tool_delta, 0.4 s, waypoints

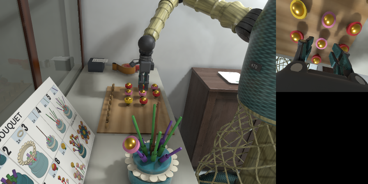R 58 453 991, 0 100 1, -3 -1 100, 60. Base. Camera 1324, 3 45 89, 100 -6 0

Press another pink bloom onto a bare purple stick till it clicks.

R500499509500500500500 B500500500
